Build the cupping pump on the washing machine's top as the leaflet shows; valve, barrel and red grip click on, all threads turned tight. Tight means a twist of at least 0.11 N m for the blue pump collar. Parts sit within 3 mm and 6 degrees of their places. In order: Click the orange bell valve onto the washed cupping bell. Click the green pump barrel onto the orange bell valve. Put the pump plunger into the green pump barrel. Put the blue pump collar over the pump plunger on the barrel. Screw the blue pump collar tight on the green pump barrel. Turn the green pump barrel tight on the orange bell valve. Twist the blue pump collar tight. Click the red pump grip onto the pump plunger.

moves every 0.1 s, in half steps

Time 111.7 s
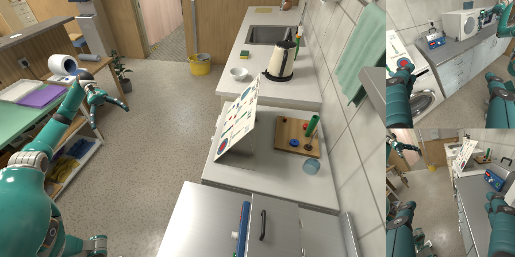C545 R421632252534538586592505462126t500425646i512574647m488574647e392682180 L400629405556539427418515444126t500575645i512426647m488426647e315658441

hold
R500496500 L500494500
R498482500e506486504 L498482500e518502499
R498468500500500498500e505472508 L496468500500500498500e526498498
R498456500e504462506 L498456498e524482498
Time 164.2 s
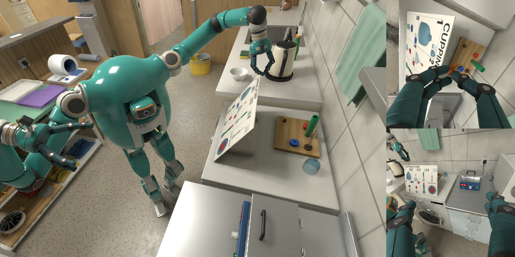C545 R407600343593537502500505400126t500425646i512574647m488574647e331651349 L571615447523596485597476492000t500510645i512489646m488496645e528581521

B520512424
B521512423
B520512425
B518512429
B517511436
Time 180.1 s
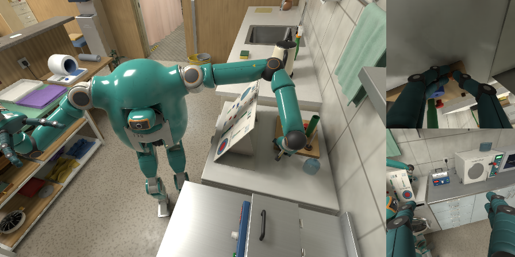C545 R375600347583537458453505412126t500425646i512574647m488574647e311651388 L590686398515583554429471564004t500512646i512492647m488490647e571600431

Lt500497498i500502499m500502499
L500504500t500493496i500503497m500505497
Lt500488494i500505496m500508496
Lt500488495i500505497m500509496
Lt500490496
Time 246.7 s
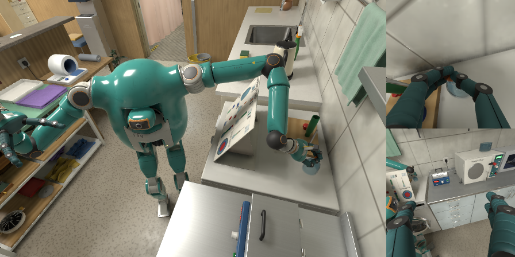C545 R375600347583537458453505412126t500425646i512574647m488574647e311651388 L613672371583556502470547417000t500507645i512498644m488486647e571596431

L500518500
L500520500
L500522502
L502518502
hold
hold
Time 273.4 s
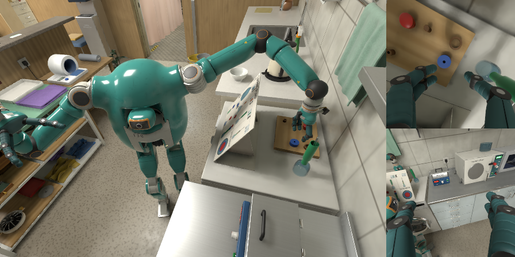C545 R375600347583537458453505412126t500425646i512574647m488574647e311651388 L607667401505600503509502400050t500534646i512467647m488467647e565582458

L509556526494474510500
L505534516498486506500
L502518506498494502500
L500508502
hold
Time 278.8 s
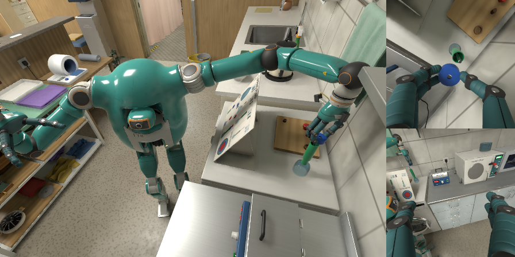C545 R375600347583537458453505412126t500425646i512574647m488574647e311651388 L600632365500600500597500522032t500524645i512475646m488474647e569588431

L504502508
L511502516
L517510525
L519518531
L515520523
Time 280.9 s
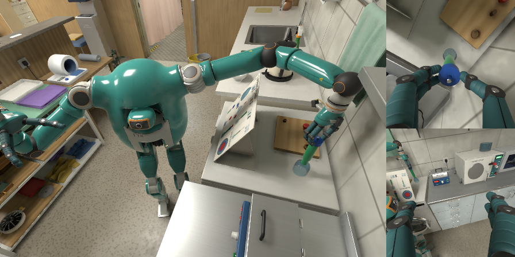C545 R375600347583537458453505412126t500425646i512574647m488574647e311651388 L604643371500600501597500522032t500524645i512475646m488474647e569588437

L500510500
L500510500
L500510500
L500510500
L500510500
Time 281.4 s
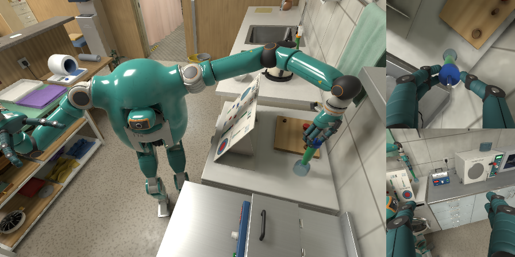C545 R375600347583537458453505412126t500425646i512574647m488574647e311651388 L604645371500600500597500522032t500524645i512476646m488474647e569589437

L500506500
L500500500t500484495i500512497m500514496
Lt500483494i500513496m500515495
hold
Lm500515496
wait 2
L500508500t500485495i500511497m500513496
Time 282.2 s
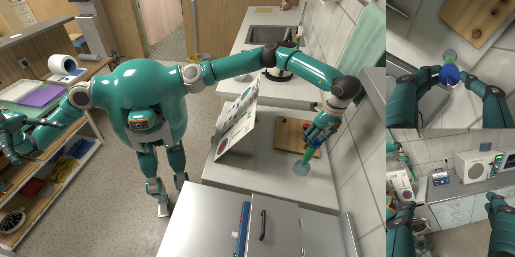C545 R375600347583537458453505412126t500425646i512574647m488574647e311651388 L604645371500600500597500522032t500524645i512476646m488474646e569589437

L500514500500508500500t500487496i500510498m500512497
L502514498500546500500t500485495i500510497
L502514498502586500500t500483494i500512497m500514496
L502514498502606500500t500481494i500513497m500515496
L502514496502610500500t500480493i500514496m500516495
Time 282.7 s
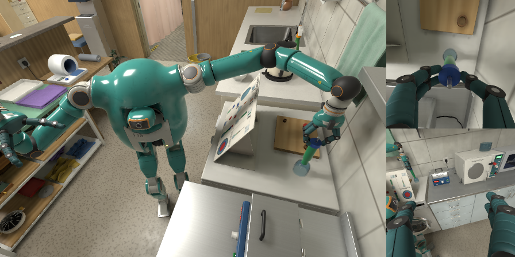C545 R375600347583537458453505412126t500425646i512574647m488574647e311651388 L604646371500600500591500459031t500524645i512476646m488475646e569589437

L500514496502610500500m500516496
L500512496502610500500t500481493
L500512496500612500500
L500512498500610500500
L498512498502610500500
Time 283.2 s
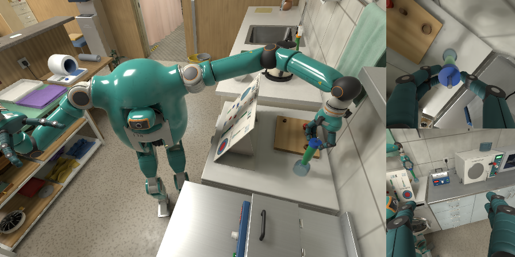C545 R375600347583537458453505412126t500425646i512574647m488574647e311651388 L604646370500600500512500401031t500524645i512476646m488475646e570590437

L498512498502610500500
L498512498500612500500
L498512498500610500500
L498512498502610500500
L498512500502612500500
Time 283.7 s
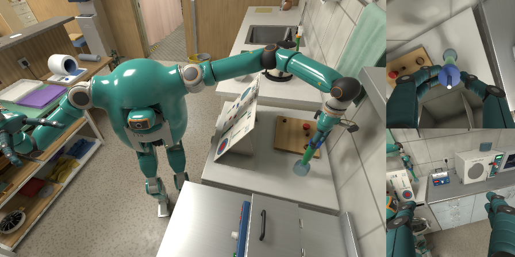C545 R375600347583537458453505412126t500425646i512574647m488574647e311651388 L603646370500600500420500440031t500524645i512476646m488474646e570590436

L498512500500612500500
L498510502500610500500
L498510502502610500500
L500512502502610500500e498492500
L500510502502610500500e498494502
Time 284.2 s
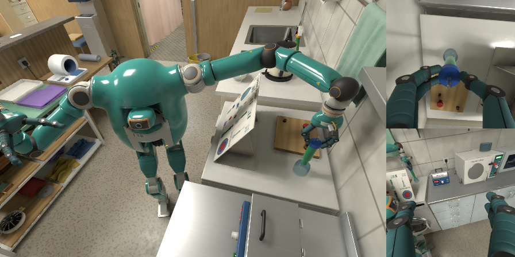C545 R375600347583537458453505412126t500425646i512574647m488574647e311651388 L603646370500600500408500538031t500524645i512476646m488474646e570589437

L500510502502602500500
L500510502502564500500
L500510500500524502500
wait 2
L500508500t500486496i500511498m500513497
L500506500t500495499i500504499m500504499
L500504500t500501500i500499500m500499500
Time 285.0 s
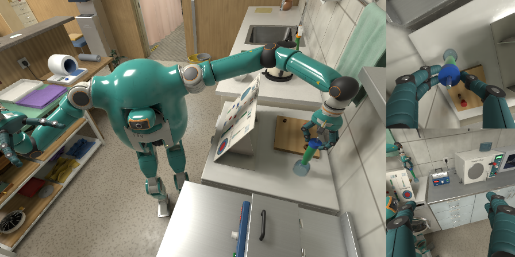C545 R375600347583537458453505412126t500425646i512574647m488574647e311651388 L603646371500600500429500570032t500524645i512475646m488474646e570589438

L500502500500494500500t500502500i500498500m500498500
L500502498500456500500t500503500i500497500m500497500
L500502498500416500500t500504500i500496500m500497500
L502500498500398500500i500498500m500497500
L502500498500394500500t500503500i500498500m500499500
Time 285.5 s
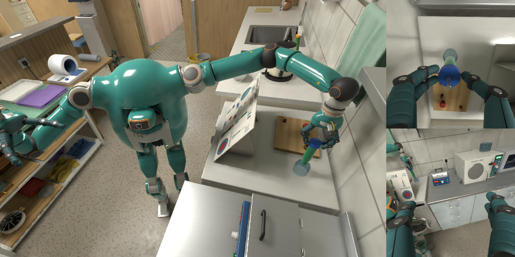C545 R375600347583537458453505412126t500425646i512574647m488574647e311651388 L603646370500600500403500525041t500529645i512471646m488470646e570589437

L502502498500394500500t500502500
L500502498500396500500
L502500500500394500500t500501500
L502500500498394500500
L502502500498396500500
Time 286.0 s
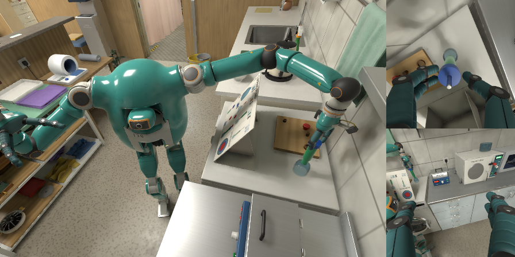C545 R375600347583537458453505412126t500425646i512574647m488574647e311651388 L603646370500600500428500431044t500531645i512470646m488469646e570590437

L502500500500396500500
L502500500500396500500i500499500
L502500500500394500500
L502500502498394500500
L500502502498394500500
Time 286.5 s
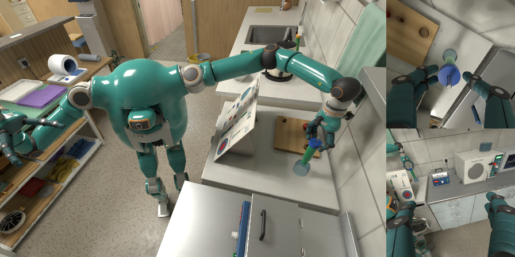C545 R375600347583537458453505412126t500425646i512574647m488574647e311651388 L604646370500600500519500402044t500531645i512470646m488469646e570590437

L500502502500394500500
L500502502500394502500e498492498
L500500502500394502500
L500498502500394500500
L500504502500396500500
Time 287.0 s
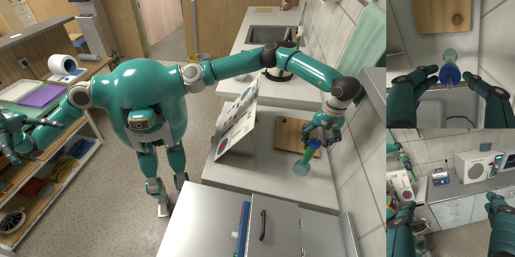C545 R375600347583537458453505412126t500425646i512574647m488574647e311651388 L604646371500600501593500464044t500531645i512469646m488469646e569589437

L500500500498396500500
L498498500500394500500
L498500502500394500500
L498502502500394500500
L498500500500396500500
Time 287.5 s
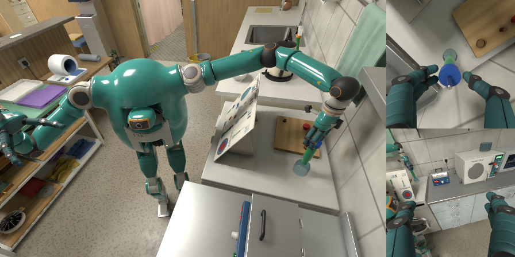C545 R375600347583537458453505412126t500425646i512574647m488574647e311651388 L603646371500600500580500560044t500531645i512469646m488469646e569589438

L498500500498396500500
L498500500498404500500
L498500500500438502500
hold
L500500500500498500500
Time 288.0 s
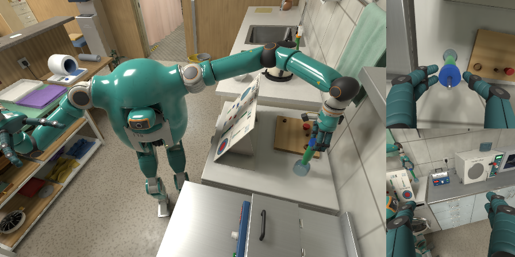C545 R375600347583537458453505412126t500425646i512574647m488574647e311651388 L603646371500600501526500597044t500531645i512469646m488469646e569589438

L500500500
Lt500496500i500504500m500504500
L502500500t500495500m500505500
L504500500i500504500m500505500
Lt500495500i500504500m500505500
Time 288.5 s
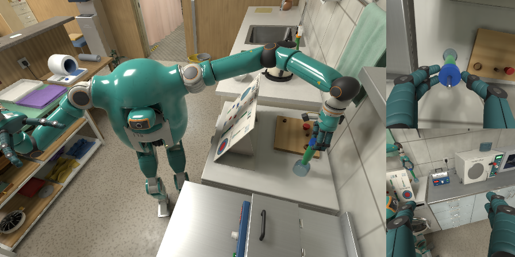C545 R375600347583537458453505412126t500425646i512574647m488574647e311651388 L603646371500600500526500597036t500527645i512473646m488473647e569589438

Lt500500501i500504500m500500501
Li500504500m500499500
Lt500494499i500503500m500505499
Lt500484495i500508498m500512497
Lt500481493i500511497m500514496
L500508500i500512496
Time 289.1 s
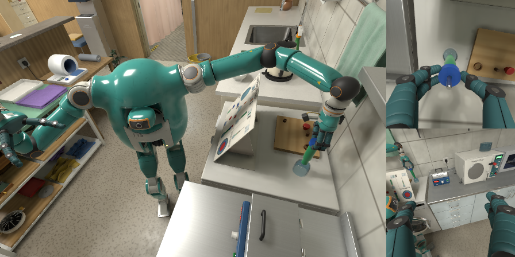C545 R375600347583537458453505412126t500425646i512574647m488574647e311651388 L603646371500600500526500597032t500524645i512475647m488474647e569589438

L500514500500506500500t500482494i500514496m500516496
L502514500500544500500t500481493i500515496m500517495
L504512498502586500500t500479492i500516495m500518495
L504512498502604500500t500477491i500518495m500520494
L504512498502608500500t500476491
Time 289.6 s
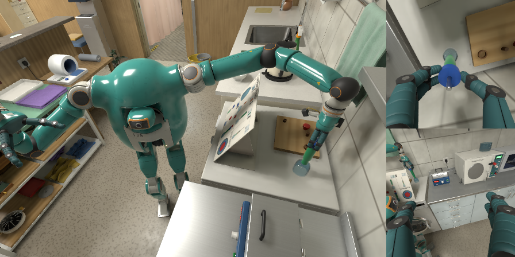C545 R375600347583537458453505412126t500425646i512574647m488574647e311651388 L604647371500600500571500570031t500524645i512476646m488475646e570589438

L502512498502610500500
L502512498502608500500
L502512496502608500500
L500510496502608500500
L500510496500608500500
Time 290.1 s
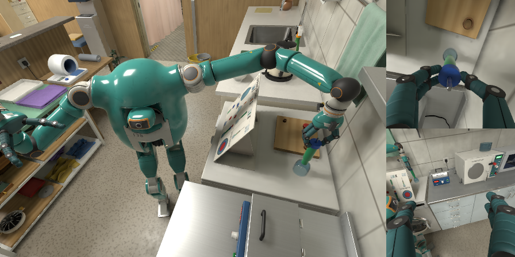C545 R375600347583537458453505412126t500425646i512574647m488574647e311651388 L604647371500600500597500476031t500524645i512476646m488475646e570590437

L500510498500608500500
L500510498502608498500e498494498
L500510498502608498500
L498510498500610500500
L498510500500608500500
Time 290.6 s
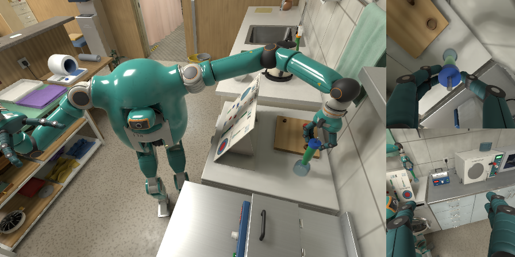C545 R375600347583537458453505412126t500425646i512574647m488574647e311651388 L603647370500600500530500404031t500524645i512476646m488475646e570589437

L498510500502606500500
L498510500502608500500
L498510500500610500500
L500510500500608500500
L500510502502608500500
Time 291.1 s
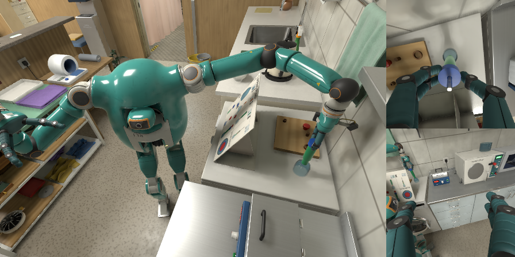C545 R375600347583537458453505412126t500425646i512574647m488574647e311651388 L603647370500600500435500424031t500524645i512476646m488475646e570590437

L498510502502610500500
L500508502500610500500
L500508502500608500500
L500508502502606500500
L500508502502608500500
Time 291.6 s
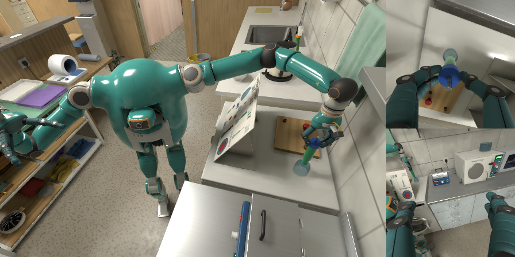C545 R375600347583537458453505412126t500425646i512574647m488574647e311651388 L603647371501600500401501516031t500524645i512476646m488475646e570590438

L502508502502608500500
L502508502502600500500
L502508502502564502500
hold
hold
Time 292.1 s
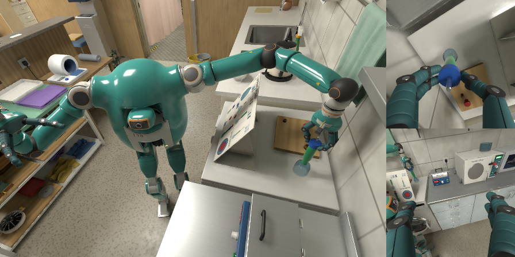C545 R375600347583537458453505412126t500425646i512574647m488574647e311651388 L603647371500600500434500575031t500524645i512476646m488475646e570590438

hold
L502506500t500488496i500509497m500510497
L502502500t500501500i500501500m500501500
L500500502t500501500i500499500m500499500
L500500502500494500500t500502500i500497500m500497500
L500500500500456500500t500503500i500496500m500496500
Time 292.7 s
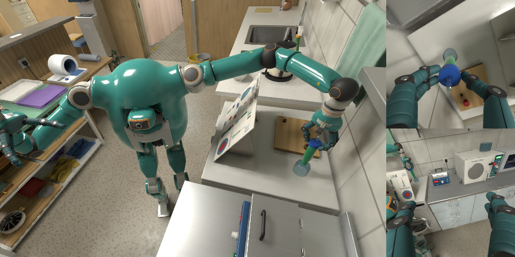C545 R375600347583537458453505412126t500425646i512574647m488574647e311651388 L603647371500600500429500570037t500527645i512473646m488472647e570590438

L500500498500416500500t500505500i500495500m500496500
L500500498500398500500t500504500i500497500
L500500498500394500500m500499500
L502500498500394500500e498494496
L502500498498394500500
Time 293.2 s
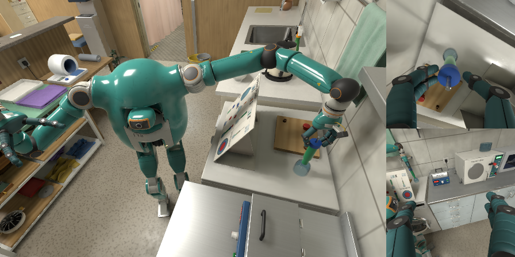C545 R375600347583537458453505412126t500425646i512574647m488574647e311651388 L603647370500600500402500481044t500531645i512470646m488469647e570590437

L502500498498394500500
L502502500500394500500
L502502500500394500500
L502500500500392500500
L502500500500394500500
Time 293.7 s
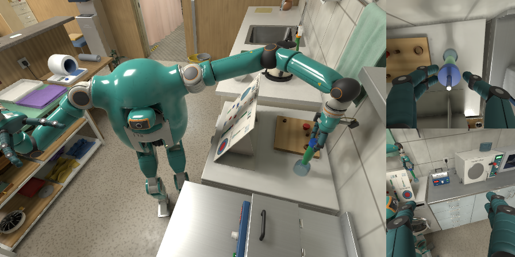C545 R375600347583537458453505412126t500425646i512574647m488574647e311651388 L604647370500600500464500407044t500531645i512470646m488469647e570590437

L502500502500396500500
L500500502498394500500
L500500502498394500500
L500500502500394500500
L502502502500394500500
